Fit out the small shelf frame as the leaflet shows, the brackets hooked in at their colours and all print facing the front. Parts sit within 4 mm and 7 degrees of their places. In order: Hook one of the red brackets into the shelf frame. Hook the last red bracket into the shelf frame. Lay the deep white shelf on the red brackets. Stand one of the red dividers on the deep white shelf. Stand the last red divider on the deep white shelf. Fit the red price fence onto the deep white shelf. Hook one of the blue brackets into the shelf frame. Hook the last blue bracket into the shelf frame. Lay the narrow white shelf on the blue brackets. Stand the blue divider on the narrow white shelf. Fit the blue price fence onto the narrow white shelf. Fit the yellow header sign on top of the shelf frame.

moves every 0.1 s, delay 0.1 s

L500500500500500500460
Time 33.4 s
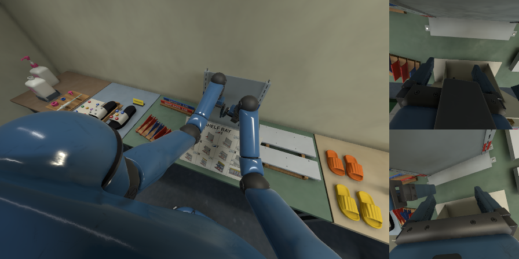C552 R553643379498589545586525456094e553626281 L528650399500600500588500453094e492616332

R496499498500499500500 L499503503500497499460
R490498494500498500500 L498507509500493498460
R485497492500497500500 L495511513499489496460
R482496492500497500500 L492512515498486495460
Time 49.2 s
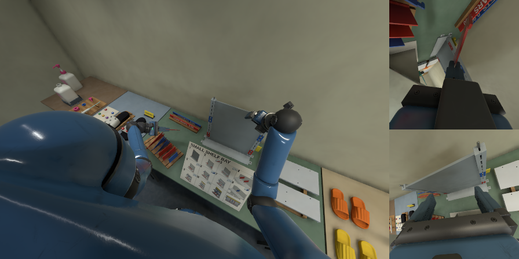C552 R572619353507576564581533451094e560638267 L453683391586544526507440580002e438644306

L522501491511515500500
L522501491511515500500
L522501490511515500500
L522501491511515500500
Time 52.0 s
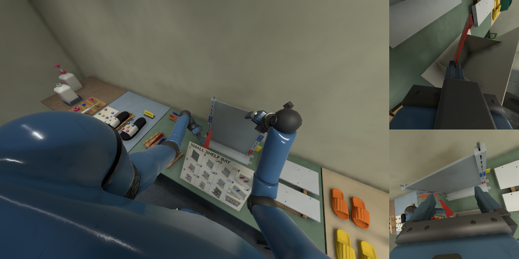C552 R572619353507576564581533451094e560638267 L515692366553565446514430430002e468635322

L506500498503506500500
L503499499
hold
L499500499500500499500
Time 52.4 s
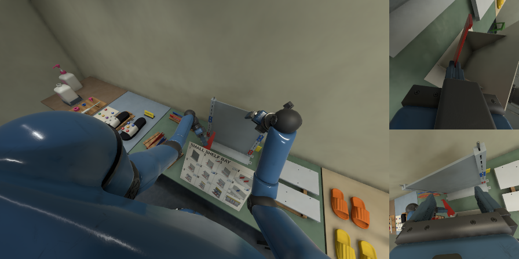C552 R572619353507576564581533451094e560638267 L518693365548568445507435425002e471634322

hold
L500499500
L501499500501500500500
L504500498503503500500
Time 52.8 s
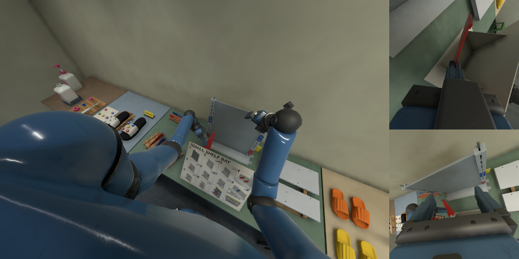C552 R572619353507576564581533451094e560638267 L518693365549568445507435425002e471634322

L507500496504507500500
L512500495507511500500
L515501494509514499500
L516502493510515499500
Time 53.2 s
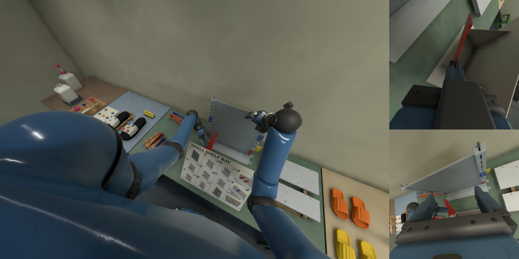C552 R572619353507576564581533451094e561638267 L521693364543572445499440420002e474635321

L516502493510516499500
L516503492509516499500
L516503493509515499500
L516503493510515499500
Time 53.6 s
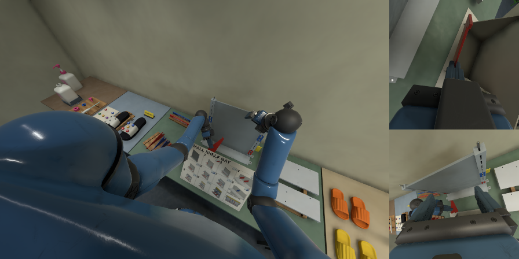C552 R572619353507576564581533451094e560638267 L528694361531579448478452415002e479634319

L516502493510515499500
L516502493510515499500
L517503494510515499500
L517503494509515499500
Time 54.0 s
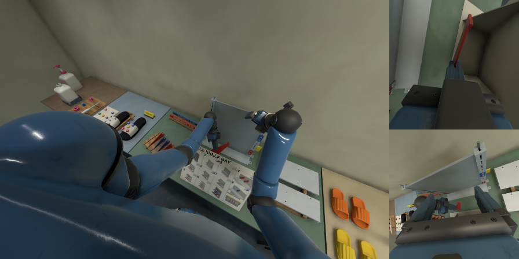C552 R572619353507576564581533451094e560638267 L536696358521587454458466416002e485635316

L517502494509516500500
L517502494510516500500
L517502495510515499500
L517502495509515499500
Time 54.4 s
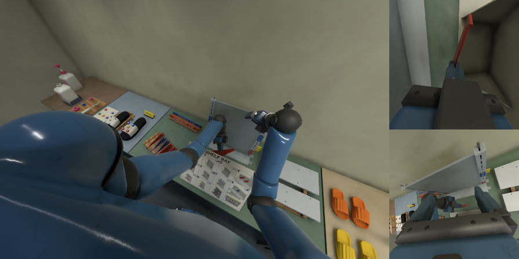C552 R572619353507576564581533451094e560638267 L543697356511593464438478425002e490635312

L517502494509515499500
L518502494510516499500
L517502495510516499500
L517502495509515499500
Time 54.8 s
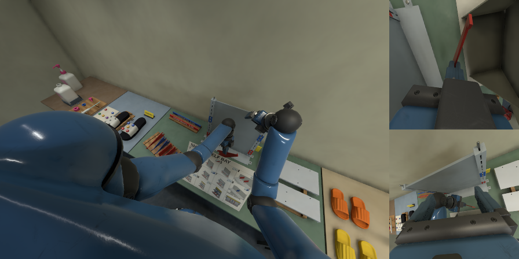C552 R572619353507576564581533451094e560638267 L551699353505597476422489439002e495635308

L518502495509515499500
L518502495509516499500
L518502495510515499500
L518501495510515499500
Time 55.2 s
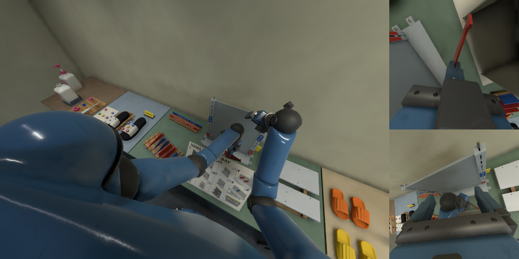C552 R572619353507576564581533451094e560638267 L559700351502599489409497459002e499635304

L518501495509516499500
L518501495509516499500
L519501495510515499500
L519501495510515499500
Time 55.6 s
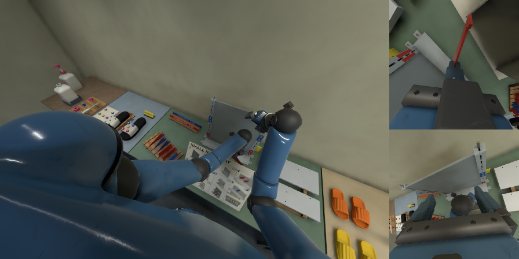C552 R572619353507576564581533451094e560638267 L568701349502600505401503484002e503636299

L518501494509515499500
L518501494509516499500
L519501495510516499500
L519502496510515499500
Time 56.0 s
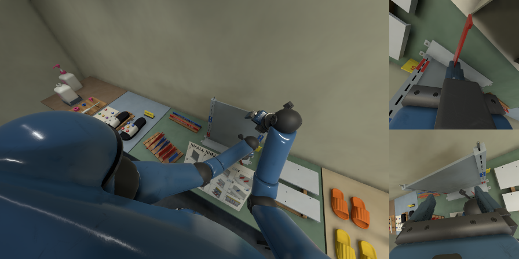C552 R572619353507576564581533451094e560638267 L575702347506598516400505506002e504636295

L519502495509515499500
L519502495509515499500
L519503497509515499500
L516504498509513499500
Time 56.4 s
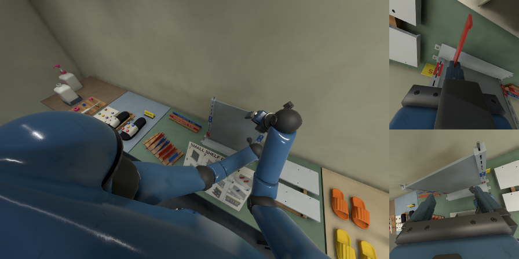C552 R572619353507576564581533451094e560638267 L584703345512595529404503529002e506636292

L513504499507510498500
L509504498505508499500
L507502499504506499500
L503501500
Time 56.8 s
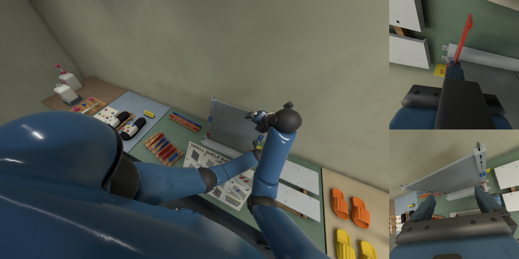C552 R572619353507576564581533451094e560638267 L590705345519591536411500545002e508636290

hold
hold
L500499500
hold
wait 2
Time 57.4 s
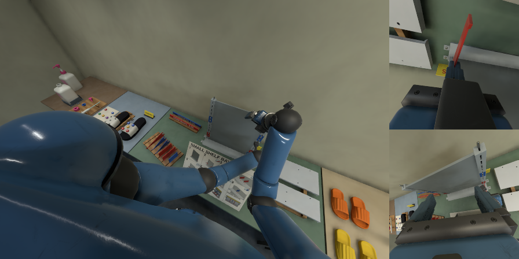C552 R572619353507576564581533451094e560638267 L591705345520591537412500547002e508636290

L502502504
L504505507
L504504508
L503500507
L502499504
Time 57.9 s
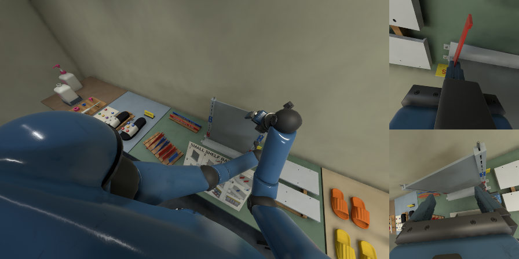C552 R572619353507576564581533451094e560638267 L592707347520591537412500547002e511633292

L501499501
hold
hold
hold
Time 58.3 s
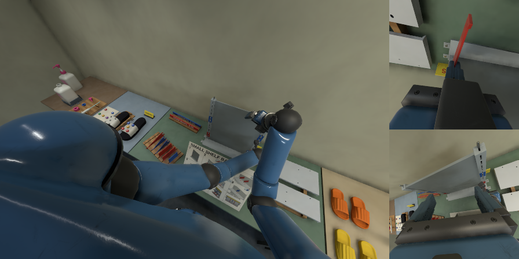C552 R572619353507576564581533451094e560638267 L592707348520591537412500547002e511632293

hold
L501499503
L503499505
L503499505
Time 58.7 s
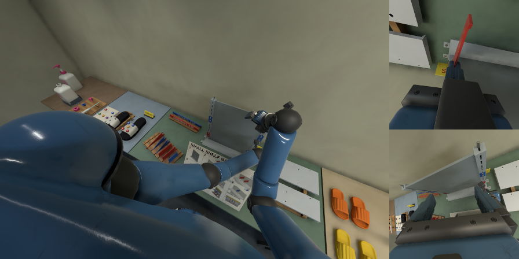C552 R572619353507576564581533451094e560638267 L593707349520591537412500547002e512632293

L502500504
L501503502
L501505502501500500500
L501506501
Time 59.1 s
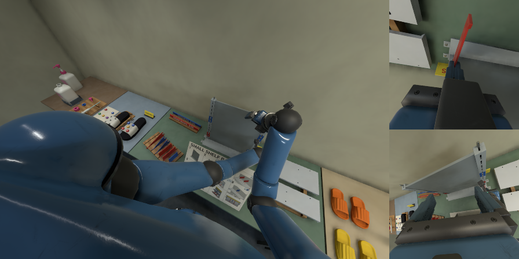C552 R572619353507576564581533451094e561638268 L594708351520591537412500547002e514629295

L501505501
L500503501
hold
hold
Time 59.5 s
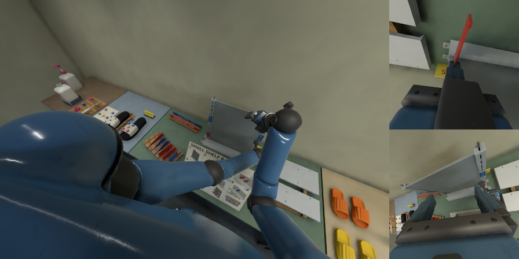C552 R572619353507576564581533451094e561638268 L594709350520590538412500547002e515628295

hold
L500502502499501500518
hold
L500503502500500500500
hold
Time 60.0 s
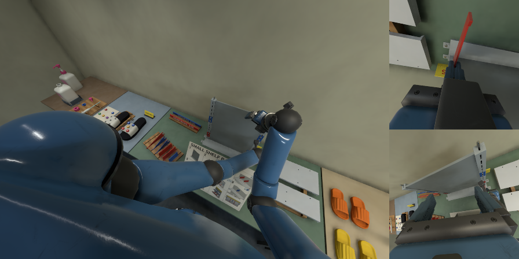C552 R572619353507576564581533451094e561638268 L594709351521590537412500548012e515629295

L501500500
L500499499
hold
hold
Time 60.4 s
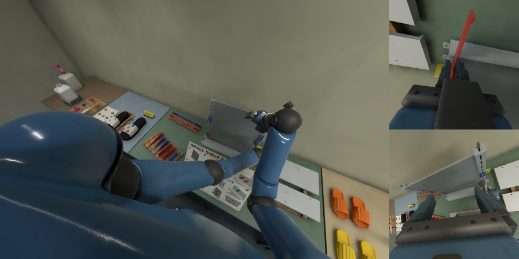C552 R572619353507576564581533451094e560638267 L593710350520591537412500547020e515628295

hold
hold
hold
L499491498500500501508
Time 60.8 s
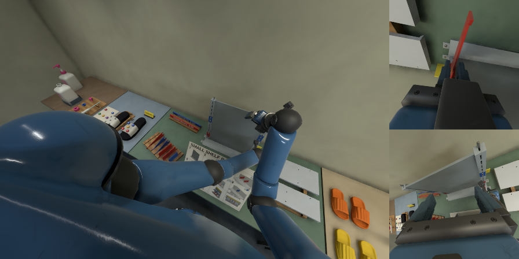C552 R572619353507576564581533451094e560638268 L594710350520591537412500547020e515628295

L498480496
L497472495
L494468495499499500500
L483471500498494498500
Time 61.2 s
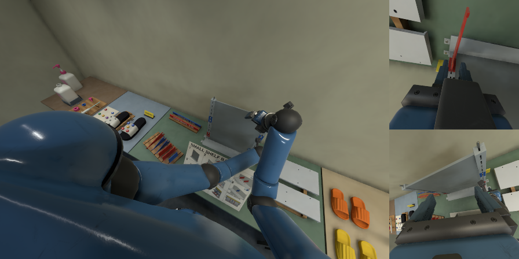C552 R572619353507576564581534451094e560638267 L592701349520591537412499547028e511632293

L471478507496488496500
L464488512495484495500
L462495515494483494500
L461500516494482494500
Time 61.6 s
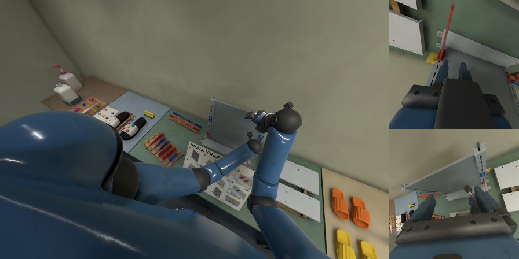C552 R572619353507576564581534451094e560638268 L580692352519592535405508530028e501639291

L461501516494482494500
L462501515495482494500
L462501515495483495500
L462502516494483495500
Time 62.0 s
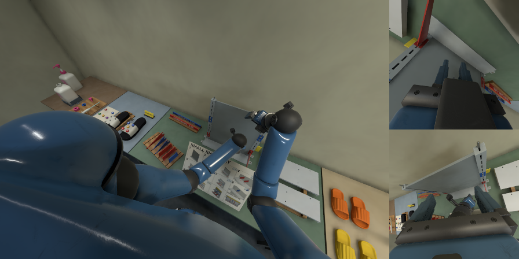C552 R572619353507576564581534451094e560638267 L563692359519593532402519503028e491645291

L462502516494483494500
L462502516495483494500
L462501515495483494500
L462501515495482495500
